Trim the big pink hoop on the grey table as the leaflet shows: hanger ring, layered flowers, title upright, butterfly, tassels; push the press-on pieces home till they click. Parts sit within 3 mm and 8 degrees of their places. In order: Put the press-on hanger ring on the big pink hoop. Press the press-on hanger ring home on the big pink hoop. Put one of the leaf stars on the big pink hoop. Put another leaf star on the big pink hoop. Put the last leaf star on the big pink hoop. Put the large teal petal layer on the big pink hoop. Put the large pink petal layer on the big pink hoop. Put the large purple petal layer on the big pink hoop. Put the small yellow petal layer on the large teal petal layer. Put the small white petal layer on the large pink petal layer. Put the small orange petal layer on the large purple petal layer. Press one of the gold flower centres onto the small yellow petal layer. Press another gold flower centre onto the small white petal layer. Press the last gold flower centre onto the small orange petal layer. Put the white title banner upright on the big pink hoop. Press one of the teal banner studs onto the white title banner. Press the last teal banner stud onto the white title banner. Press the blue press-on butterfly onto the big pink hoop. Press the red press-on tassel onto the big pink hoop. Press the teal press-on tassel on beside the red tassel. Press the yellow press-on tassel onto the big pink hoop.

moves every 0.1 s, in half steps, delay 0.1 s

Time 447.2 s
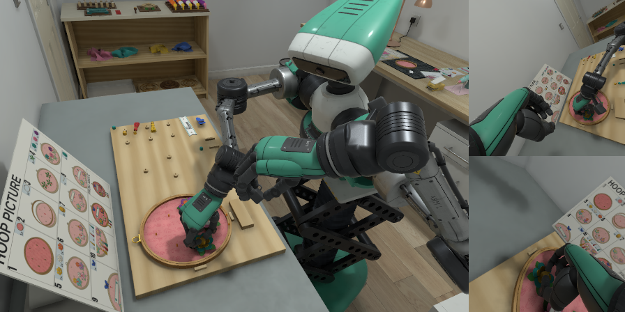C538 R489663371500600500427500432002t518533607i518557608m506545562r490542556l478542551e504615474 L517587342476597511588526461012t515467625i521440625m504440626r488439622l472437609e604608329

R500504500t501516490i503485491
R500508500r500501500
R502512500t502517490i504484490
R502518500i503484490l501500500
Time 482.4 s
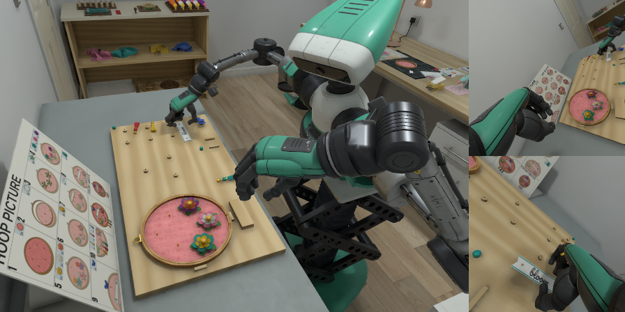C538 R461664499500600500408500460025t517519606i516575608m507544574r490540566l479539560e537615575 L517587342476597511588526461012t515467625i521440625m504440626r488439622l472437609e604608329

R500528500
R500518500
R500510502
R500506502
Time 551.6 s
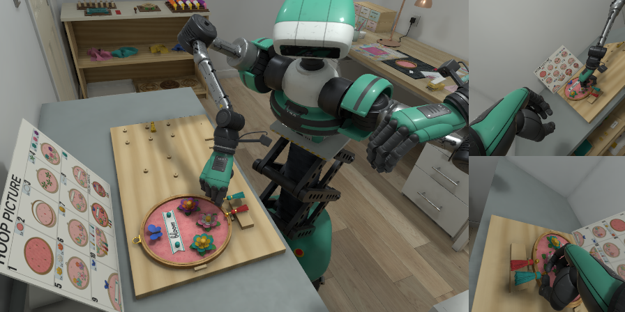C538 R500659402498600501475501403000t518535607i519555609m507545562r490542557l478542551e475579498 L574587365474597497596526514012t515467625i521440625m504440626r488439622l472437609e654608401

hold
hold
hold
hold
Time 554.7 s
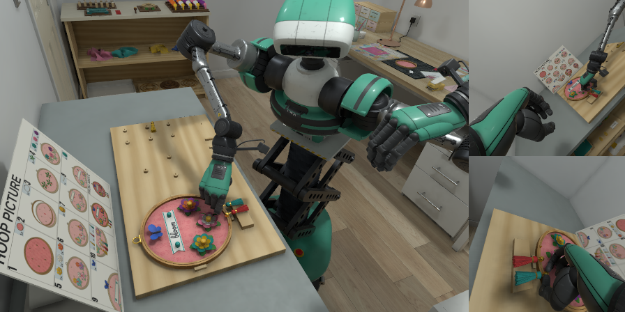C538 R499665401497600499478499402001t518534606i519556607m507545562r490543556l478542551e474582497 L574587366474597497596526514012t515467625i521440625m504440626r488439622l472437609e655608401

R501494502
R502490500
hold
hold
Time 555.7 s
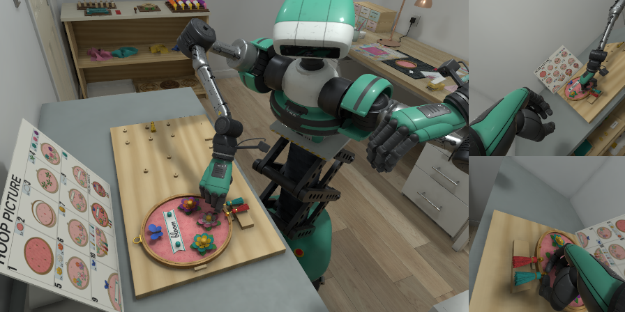C538 R499664401497600500478500402000t517534607i519555608m507545562r490543556l478542551e475581497 L574587365474597497596526514012t515467625i521440625m504440626r488439622l472437609e655608401

Rt500498500i500502500
R500500500t500497500i500503500
R498494500t500497501i500503500
R497478505t500495501i499508500m500499504r500498503l500498503
R490464516500502500500t500498500i499506500m500499506r500499503l500499503
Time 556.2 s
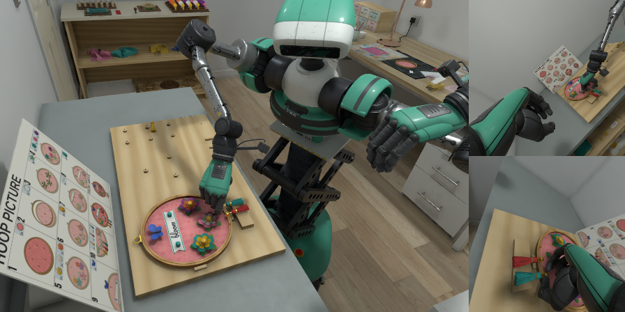C538 R499664401497600500478500402005t518531607i519558608m507545562r490543556l478542551e475581497 L574587365474597497596526514012t515467625i521440625m504440626r488439622l472437609e655608401

R472468544500508500500t500500499m500500506r500498506l501497504e486474548
R454480575500514500500m499500506r500500504l501499505e477472573
R444490591500518498500m499500506r500500503l500500503e472480586
R441498592500518498500r500500502l500500503e468496591
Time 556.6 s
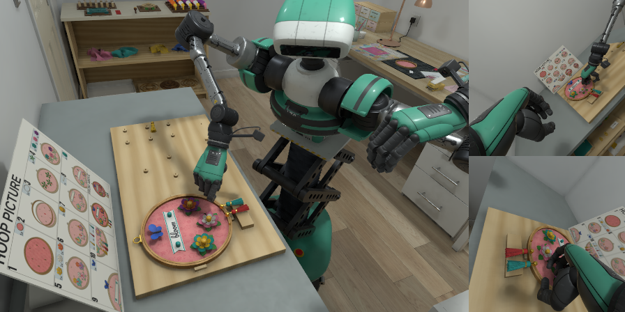C538 R493658410497600500473499404009t517529606i518564608m507544569r490541562l478539556e472577507 L574587365474597497596526514012t515467625i521440625m504440626r488439622l472437609e655607401

R439500592500518500500m500500502r500500502l501499502e460520599
R441502594502518500500m500500501r500500502l501499502e459540603
R441500594502518499500r500500502e466548609
R441500594502518499500l500500501e476554609
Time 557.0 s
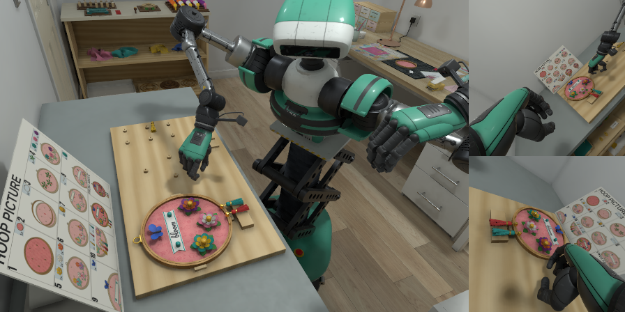C538 R481658430498600500460499408009t518530606i518564608m506543573r490541564l479539559e464580528 L574587365474597497596526514012t515467625i521440625m504440626r488439622l472437609e655608401

R441500594502518500500r500499501e488554612
R439500594500518500500r500499501e500558612
R439500594500518500500e510564612
R439500594502518500500e520566606
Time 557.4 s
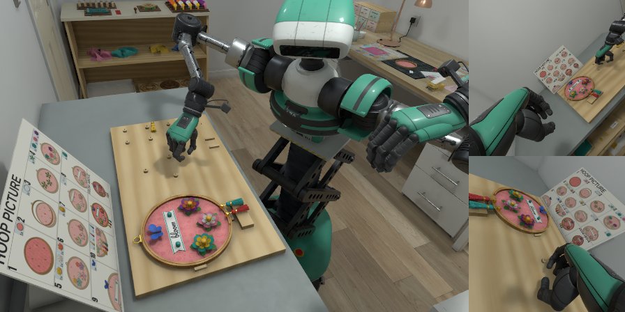C538 R468658449499600499448499414009t518530606i518564608m506543574r490540566l478539560e461592552 L574587365474597497596526514012t515467625i521440625m504440626r488439622l472437609e654608401

R441500594502518499500e530570599
R438500596502520499500
R438502596502520500500
R439500594502518500500
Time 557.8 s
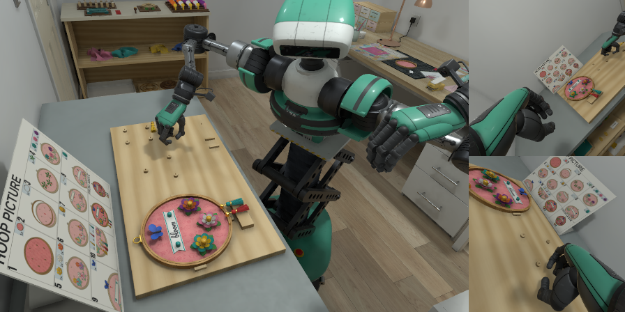C538 R456658469500600500437499422009t518530606i518564608m506543574r490540566l478539560e467607574 L574587365474597497596526514012t515467625i521440625m504440626r488439622l472437609e654608401

R441500594502518500500
R441500594502518500500
R439500594500518500500
R439500592500518498500e553542536
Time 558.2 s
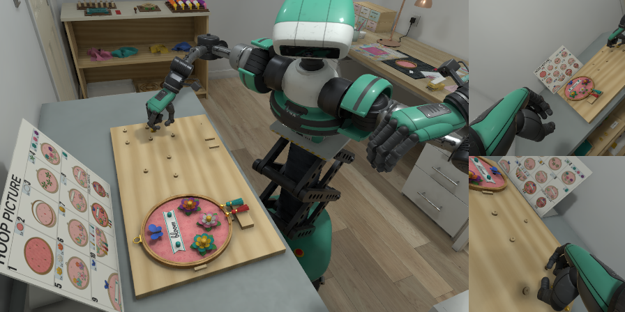C538 R443657489499600500427499431009t518530606i518564608m506543574r490540566l478539560e479619589 L574587365474597497596526514012t515467625i521440625m504440626r488439622l472437609e654608401

R447502584502516499500e543534526
R457504570502514500500e535530517
R472512544502510500500e524518512
R486516521e513506507
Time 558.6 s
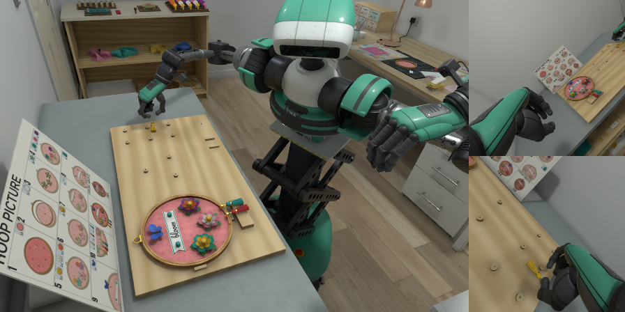C538 R432658507500600500420500440009t518530606i518564608m506543574r490540566l478539560e489627595 L574587365474597497596526514012t515467625i521440625m504440626r488439622l472437609e655608401

R494512507
hold
hold
hold
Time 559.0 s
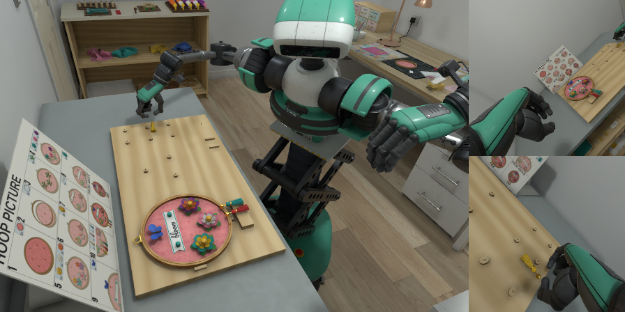C538 R430660509500600501419500442009t517530606i518564608m506543574r490540566l478539560e491628596 L573587365474597497596526514012t515467625i521440625m504440626r488439622l472437609e655608401

hold
R500516498
R499530496
R499532498
R500526500
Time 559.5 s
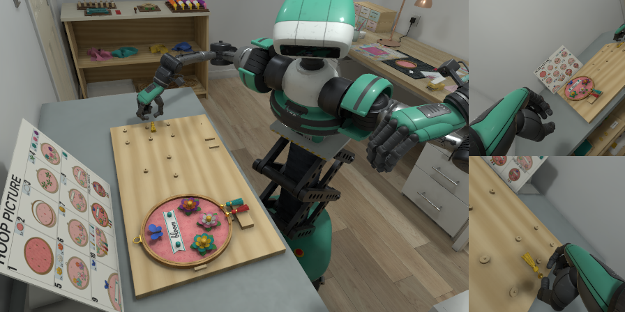C538 R430663509500600501419501442009t517530606i518564608m506543574r490540566l478539560e491627596 L574587365474597497596526514012t515467625i521440625m504440626r488439622l472437609e655608401

R501518502
R502510500
R500504500
hold
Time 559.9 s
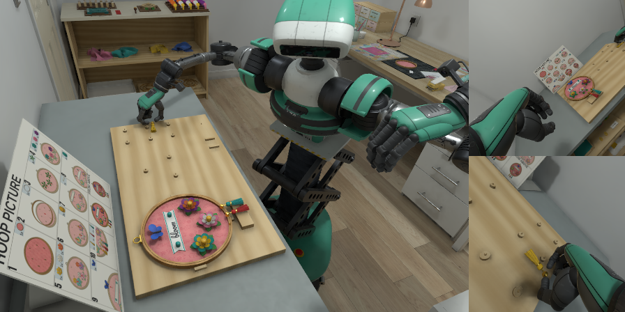C538 R430668509500600501419500442009t517530606i518564608m506543574r490540566l478539560e492627597 L574587365474597497596526514012t515467625i521440625m504440626r488439622l472437609e655608401

R500500500
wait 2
Rt500505500i500494499
hold
Ri501495500
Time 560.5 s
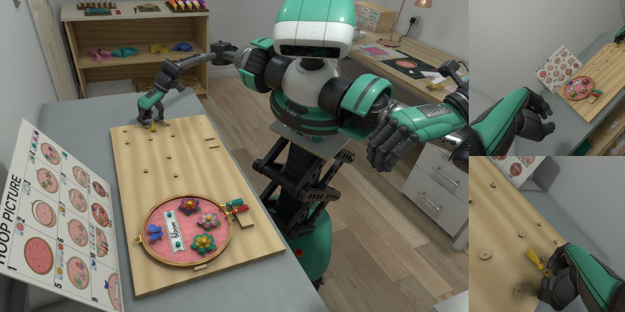C538 R430668509500600501419500442008t517531606i518563608m506543574r490540566l478539560e492627597 L574587365474597497596526514012t515467625i521440625m504440626r488439622l472437609e655608401

Rt500502500i501495500
Ri501495500
Rt500502500i500495500
Rt500499499i500499499
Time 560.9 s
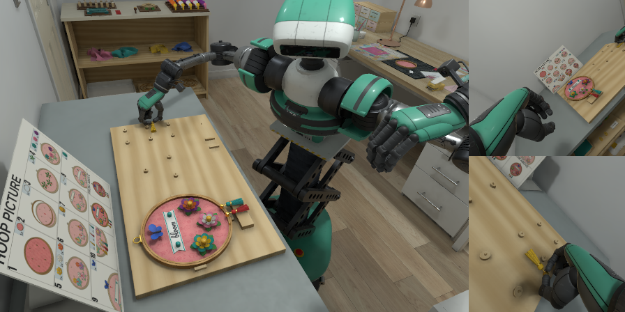C538 R430668509500600501419500442000t517535606i519556608m506543574r490540566l478539560e492627597 L574587365474597497596526514012t515467625i521440625m504440626r488439622l472437609e655608401

Rt500502498i500497498m500500499r500500498l501500499
Rm500500497r500500497l501500497
Rt501504499i501496499
Rt501505498i501496498m500500497r500500497l500500497
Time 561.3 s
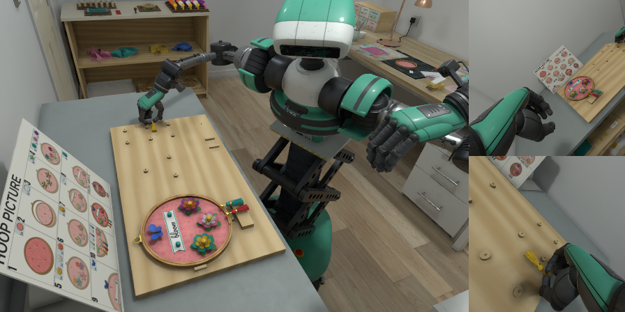C538 R430668509500600501419500442000t517534606i519555608m506543573r490540564l479539558e492627597 L574587365474597497596526514012t515467625i521440625m504440626r488439622l472437609e655608401

Ri501495498m500500497r500500497l500500497
Rt500504498i500497498m500500497
R500490500m500500497r500501498l501501498
R500470498r500501498l500501499
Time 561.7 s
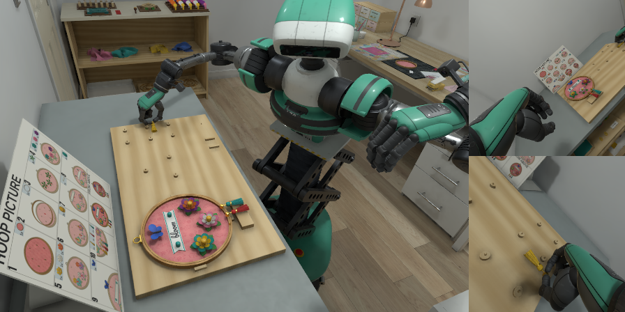C538 R430668509500600501419500442000t518534606i519555608m506544569r490540561l479539555e492627597 L574587365474597497596526514012t515467625i521440625m504440626r488439622l472437609e655608401

R510454484498494500500t501503499m500501498l500501499e489502493
R527448459498484500500
R542458434500476500500
R551478416500470500500
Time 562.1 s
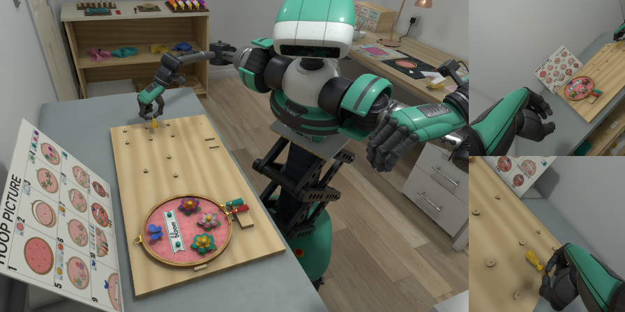C538 R432660505500600500422500438000t518534606i519555608m506544566r490541559l479540553e489626595 L574587366474597497596526514012t515467625i521440625m504440626r488439622l472437609e655608401

R555492409500466500500
R556498409500464500500t500504498i501496498r500501499l500501500
R559500408500464500500t500505498m500500499l500501499
R559500408498464500500i501495498m500500498r500501498
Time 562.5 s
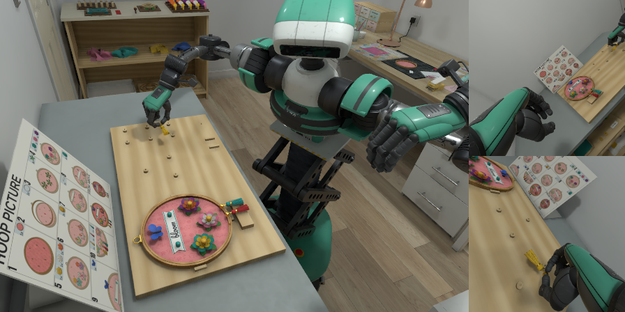C538 R443657487500600501439500421000t518534606i519555608m506545566r490541559l478540553e478617588 L574587365474597497596526514012t515467625i521440625m504440626r488439622l472437609e655607401

R557500407498464500500t501506497i501494497l500501498
R557500407498464500500t501507497m500500498r500501498e451448427
R557498407498466500500i501493496e456444421 Le500500500
R557498407498466500500e462446414
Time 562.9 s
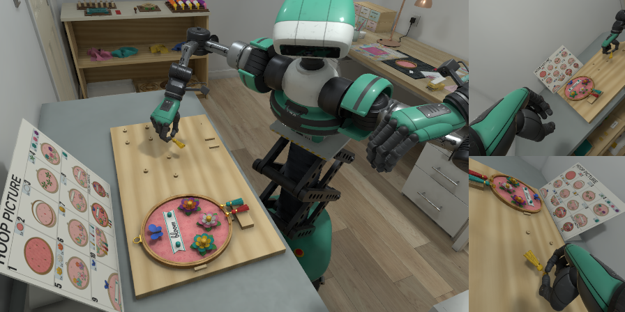C538 R456657467500600501462501408000t518535606i519555608m506545564r490542557l478542551e467607574 L573587365474597497596526514012t515467625i521440625m504440626r488439622l472437609e655607402

R557500407498464500500t501507496e468456407
R556498405498464500500e474464402
R555498407498464500500e481470398
R557498407498466500500e488476396
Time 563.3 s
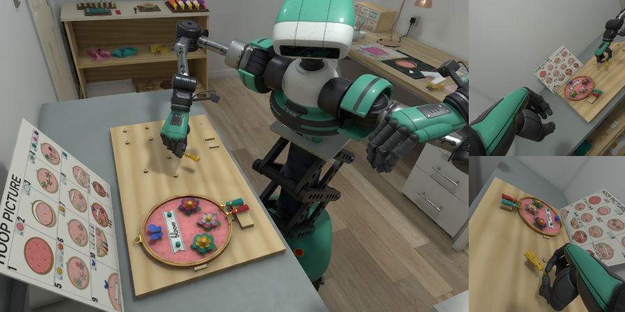C538 R468657447500600501487501401000t518535606i519555608m506545563r490543556l478542551e460597554 L573587365474597497596526514012t515467625i521440625m504440626r488439622l472437609e654608401

R557500407496466499500e494486395
R557500405496464499500e499494399
R555498407498464500500e506502398
R555498407498464500500e512510398
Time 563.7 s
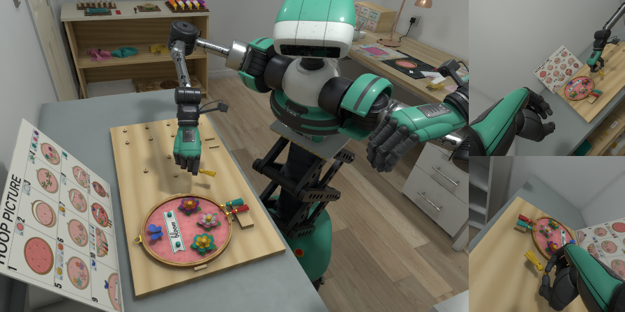C538 R480657427501600501513501401000t518535606i519555608m506545563r490543556l478542551e458593532 L574587365474597497596526514012t515467625i521440625m504440626r488439622l472437609e655607401

R556498405498466500500 Le500500500
R557498405496466501500
R557500407498464500500
R553496406498464500500
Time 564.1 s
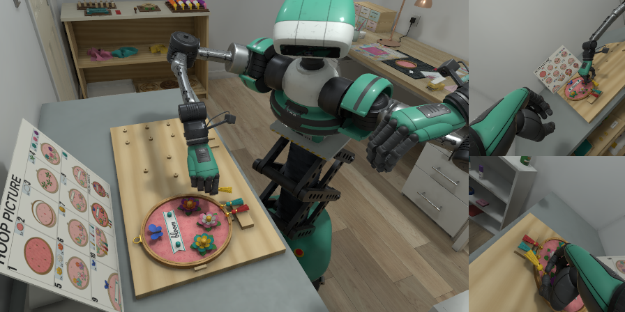C538 R493657407500600501538501408000t518535606i519555608m506545563r490543556l478542551e462597509 L574587365474597497596526514012t515467625i521440625m504440626r488439622l472437609e655608401

R551502416498468500500e551530408
R546506427496474501500
R532512448496482501500
R515520475498490500500
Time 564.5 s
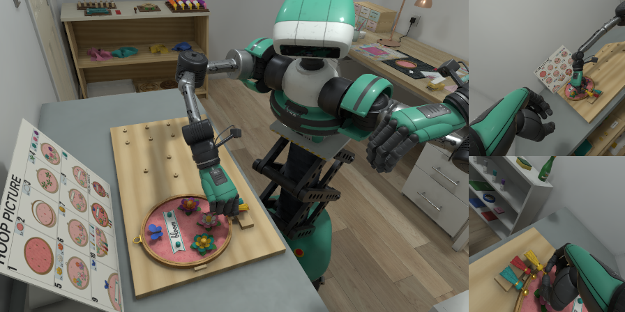C538 R504657389501600500559500419000t518535606i519555608m506545563r490543556l478542551e473603489 L574587365474597497596526514012t515467625i521440625m504440626r488439622l472437609e655607401

R502518492
Rt500506497
Rt500504498i501496497
Rt500503499i501496498m500500501r499500501l501500501
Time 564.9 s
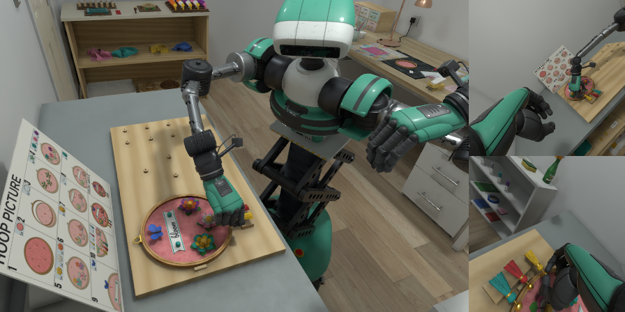C538 R506661386501600500563499422000t518535606i519555608m506545563r490543556l478542551e476607485 L573587365474597497596526514012t515467625i521440625m504440626r488439622l472437609e655607401

Rm500500502l501499501
Rr500500502
Rm500500502l500499501
hold
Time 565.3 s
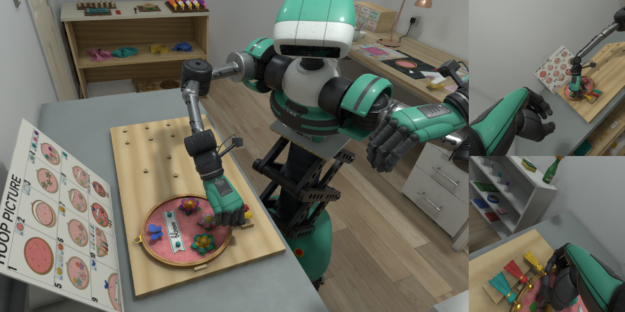C538 R506661386501600500563499422000t517534607i519555608m506544565r490542558l479541552e475607486 L574587365474597497596526514012t515467625i521440625m504440626r488439622l472437609e655607402

hold
R500504500503502497500
R502510500503506495500
R502514500
R500514500500502498500
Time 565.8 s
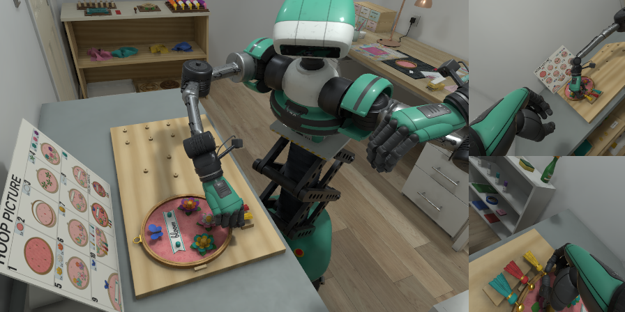C538 R506662386503600501561499420000t517534607i519555608m506544566r490543558l478541553e476608485 L574587365474597497596526514012t515467625i521440625m504440626r488439622l472437609e655607402

R500510500
hold
hold
hold
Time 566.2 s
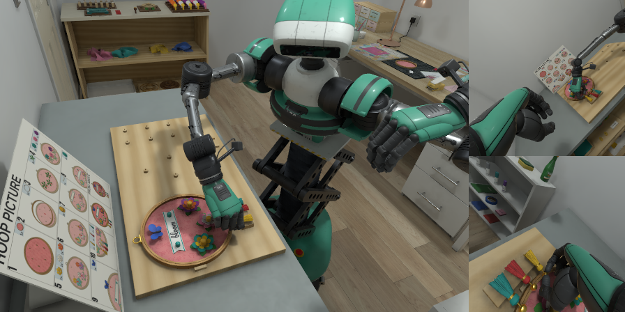C538 R506664386504600501560499420000t517534607i519555608m506544566r490543558l478541553e476609485 L574587365474597497596526514012t515467625i521440625m504440626r488439622l472437609e655607402

hold
R500504502
R500508502t500504498
R500508500
Rt501505498m500500499r500500499
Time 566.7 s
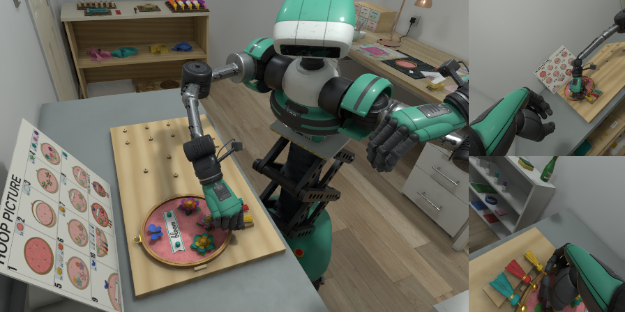C538 R506664386504600501560498420000t517534606i519555608m506544566r490543558l478541553e475609485 L574587365474597497596526514012t515467625i521440625m504440626r488439622l472437609e655607402

Ri501495497m500500498l500501499
Rt501507497i501494497r500500498
Ri501493497l500501499
Rt501508496i501493496m500501499
Ri501492496
hold
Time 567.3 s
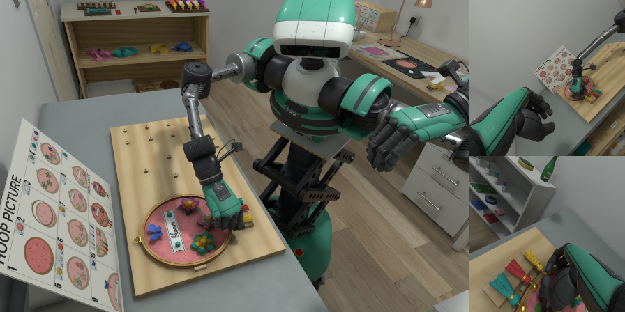C538 R506664386504600501560498420001t517534606i519555608m506545563r490543557l478542552e475609485 L574587366474597497596526514012t515467625i521440625m504440626r488439622l472437609e655607402

R500508502l501500499
R500512502r499501499
R500518502
R500522502
R500524500
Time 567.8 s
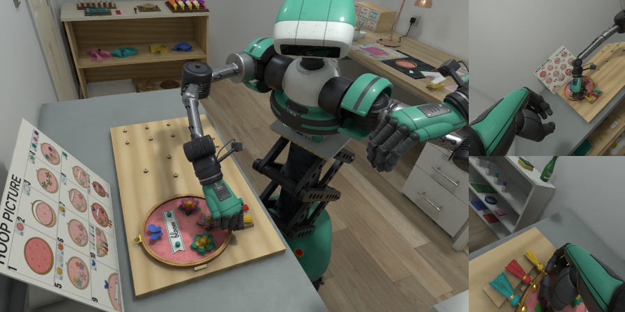C538 R506665386504600501560498420001t517535606i519555608m506545563r490543556l478542551e475610485 L574587366474597497596526514012t515467625i521440625m504440626r488439622l472437609e655607402

R500524500
R500520502
R500510502
R500502502
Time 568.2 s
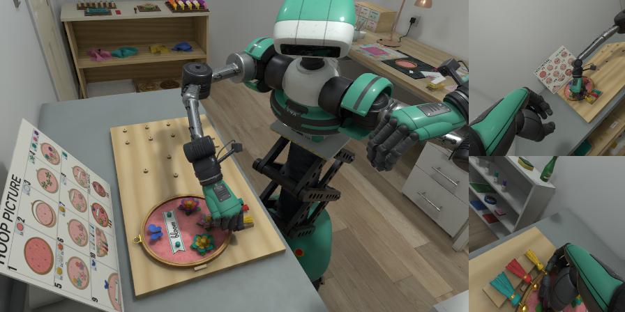C538 R506665386504600500560498420001t518535605i519556607m506545563r489543556l478542551e475610485 L574587366474597497596526513012t515467625i521440625m504440626r488439622l472437609e655607402

R500496502e500490500
R500492502
R500492500
Rt500506497i501494497m500500499
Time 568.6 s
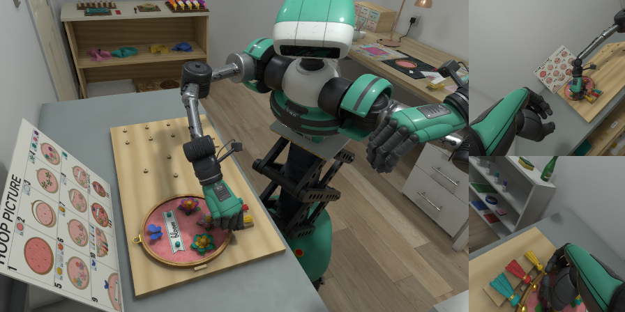C538 R506664386504600501560499420001t518534606i519555608m506545563r489543556l478542551e475609485 L574587365474597497596526514012t515467625i521440625m504440626r488439622l472437609e655608401

Rt501504498i501496498m500499500
Rm500499501r500499501l500500501
hold
Rt500504498m500500502l500499502
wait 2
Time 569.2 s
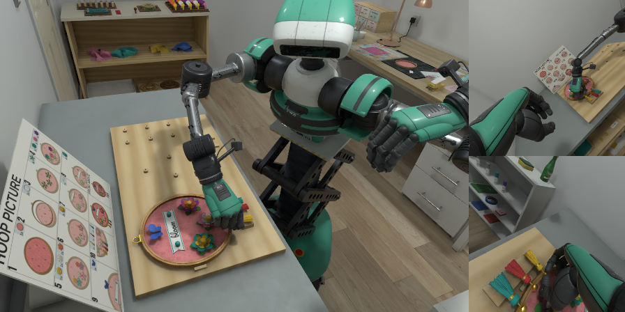C538 R506664386504600501560499420000t518534606i519555608m506544565r490542557l478541552e475608485 L574587365474597497596526514012t515467625i521440625m504440626r488439622l472437609e655608401

R500504502t500502499i500498499
R500506502t501500500i500499500m500500499l500501499
R500504500t500499500i500501500
Rt500498500i500502500
R500500500t500497500i500503500
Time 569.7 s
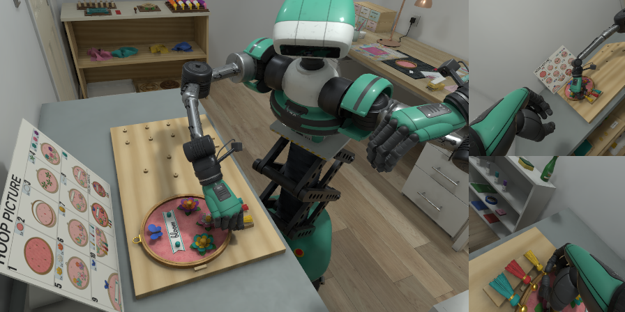C538 R506665386504600501560499420001t518534606i519555608m506545564r490542557l477542552e475609485 L574587365474597497596526514012t515467625i521440625m504440626r488439622l472437609e655607401

R500494502t500496500i500504500
R500476502t500492501i499510500m500499504r500499502l500500501
R497458505500502500500t499490499i498514499m500500506r500499504l501498505
R485446525500512500500t498490501i498514499m500500506l501499503
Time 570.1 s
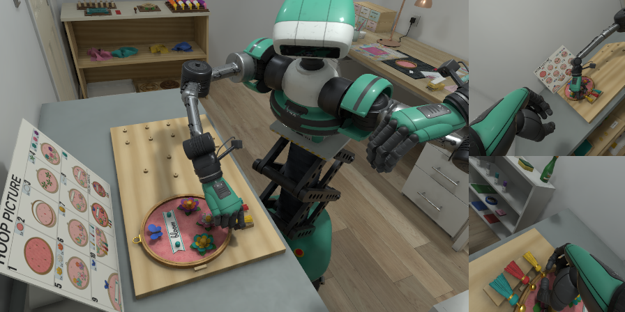C538 R506661386504600501560499420012t518527607i518563608m506544566r490542558l477542552e475608486 L574587365474597497596526514012t515467625i521440625m504440626r488439622l472437609e655608401

R469442548500524502500t499494500m500500506r501497504l501498505e460448558
R459452564500532502500r501498504l501499504e455442577
R457466570502534500500l501499503e463446581
R457474571502536500500m500500501r500500502l500500502e468454583
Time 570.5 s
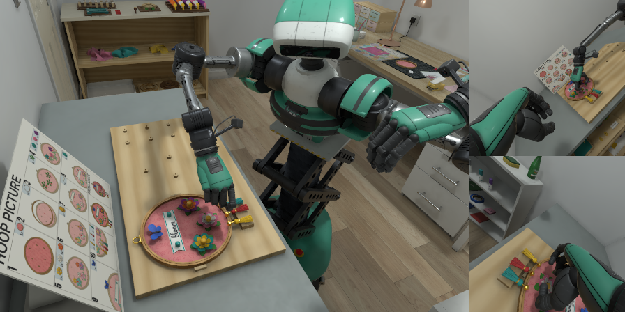C538 R499651397503600500545499410025t517519607i517575607m506544573r491539564l479539558e468598497 L573587365474597497596526514012t515467625i521440625m504440626r488439622l472437609e655608401

R455476571501536502500m500500501r499501501l500500501e475458582
R455478571501536502500e483460580
R455474569502536500500r500501501e490460580
R455474571502536500500e495466577
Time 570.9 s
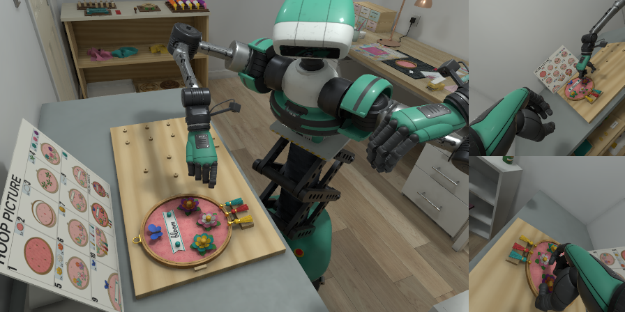C538 R489646411502600499519499402025t517519607i517575607m506544574r490540565l478539559e463589515 L574587365474597497596526514012t515467625i521440625m504440626r488439622l472437609e654608401

R455476569501534502500e497474576
R459482562501532502500e499484566
R466482551501526502500e503486552
R476488537502518500500
